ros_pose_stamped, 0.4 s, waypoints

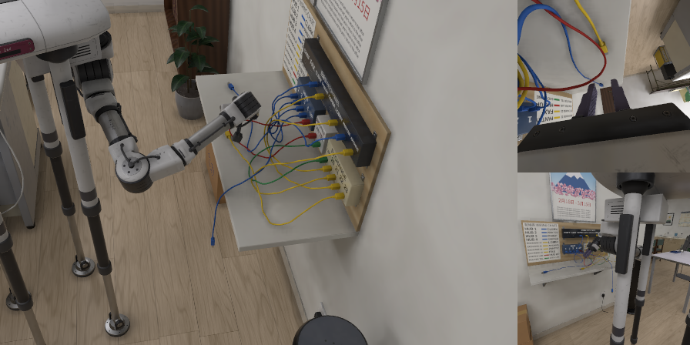R 609 -210 912, 29 65 -71, -91 40 0, 27. Base. Camera -211 -1331 1988, 47 55 -69, 81 -58 8
pose: {position: {x: 0.6089, y: -0.2095, z: 0.9123}, orientation: {x: -0.504, y: 0.774, z: 0.208, w: 0.323}}
gripper: {position: 0.0269}
base: {forward: 0.0000, left: 0.0000, turn_left: 0.000}

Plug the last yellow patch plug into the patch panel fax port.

pose: {position: {x: 0.6039, y: -0.1985, z: 0.8554}, orientation: {x: -0.553, y: 0.741, z: 0.227, w: 0.307}}
base: {forward: 0.0002, left: -0.0001, turn_left: 0.000}
